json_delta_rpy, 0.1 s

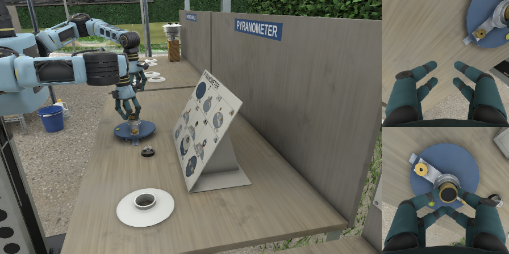R 408 12 86, 5 -6 -100, 52 -85 8, 24, tips 18 -15 127, 19 25 131, -19 5 125, -19 -4 125. L 461 201 148, 0 0 -100, -76 -65 0, 30, tips 19 24 131, 19 -23 131, -19 -23 131, -19 23 131. Base. Camera 369 -1072 498, 25 88 -41, 96 -28 -3

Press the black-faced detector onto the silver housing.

{"right": {"position": {"x": -0.4, "y": -0.1, "z": 0.2}, "grip": 0.08}, "left": {"position": {"x": -0.4, "y": -0.2, "z": 0.2}}}
